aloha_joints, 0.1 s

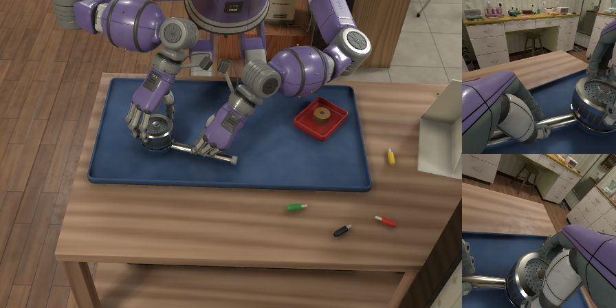R joints 132 49 -89 112 -120 104 -77, 553 -231 75, 1 1 -100, 69 -72 0, 71, tips 15 5 125, 22 91 125, 4 91 125, -13 85 121. L joints 107 16 -70 85 64 -54 56, 589 -143 35, -19 -52 -83, -94 35 -1, 2, tips 16 -34 125, 16 -58 125, 6 -44 65, -10 -42 58. Torso joints 293. Base. Camera 1457 -174 998, -66 9 -75, 10 99 3
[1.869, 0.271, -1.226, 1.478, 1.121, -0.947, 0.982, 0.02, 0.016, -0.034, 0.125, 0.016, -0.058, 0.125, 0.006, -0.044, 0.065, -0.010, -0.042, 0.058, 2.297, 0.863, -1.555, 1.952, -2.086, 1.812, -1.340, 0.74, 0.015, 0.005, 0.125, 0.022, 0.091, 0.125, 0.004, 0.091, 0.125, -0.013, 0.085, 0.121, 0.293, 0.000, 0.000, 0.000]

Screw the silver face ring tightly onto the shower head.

[1.868, 0.268, -1.241, 1.468, 1.121, -0.942, 0.981, 0.00, 0.014, -0.042, 0.122, 0.017, -0.051, 0.123, 0.006, -0.044, 0.066, -0.010, -0.042, 0.058, 2.432, 0.697, -1.757, 1.757, -1.876, 1.937, -0.906, 0.58, 0.017, 0.037, 0.121, 0.021, 0.070, 0.124, 0.004, 0.080, 0.124, -0.012, 0.085, 0.121, 0.292, 0.000, 0.000, 0.000]
